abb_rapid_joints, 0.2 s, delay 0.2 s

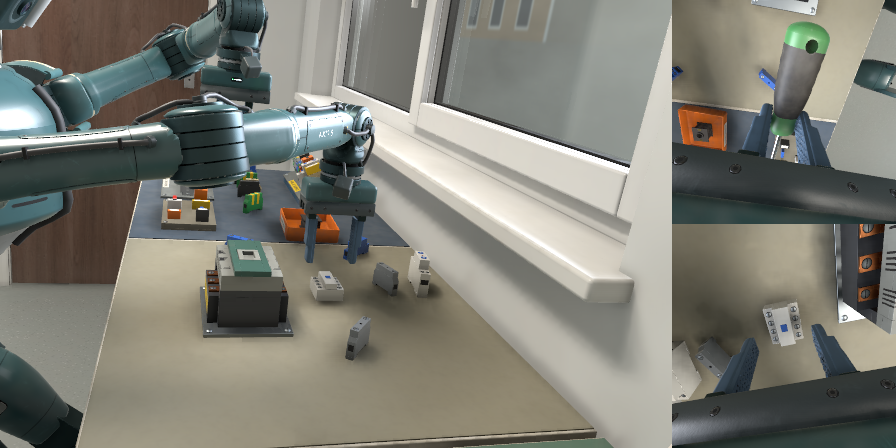R joints 101 -2 -98 52 104 -90 -42, 550 28 75, 0 0 -100, -100 -9 0, 60. L joints 118 41 -85 106 118 -106 -20, 383 156 217, -1 1 -100, -100 -1 1, 26. Torso joints 244. Base. Camera 377 -850 402, 19 94 -29, 98 -16 12
T_ROB_R: MoveAbsJ [101.4,-1.7,-98.4,52.1,104.3,-90.2,-42.3], vmax, fine, tool0;
T_ROB_R: g_MoveTo 59.9;
T_ROB_L: MoveAbsJ [117.8,41.0,-85.2,106.0,117.6,-105.9,-19.8], vmax, fine, tool0;
T_ROB_L: g_MoveTo 26.2;
Set_torso [243.7];
Set_base [0.0,0.0,0.0];

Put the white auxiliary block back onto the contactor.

T_ROB_R: MoveAbsJ [98.3,-1.0,-99.2,53.8,102.1,-87.5,-40.9], vmax, fine, tool0;
T_ROB_R: g_MoveTo 54.9;
T_ROB_L: g_MoveTo 1.0;
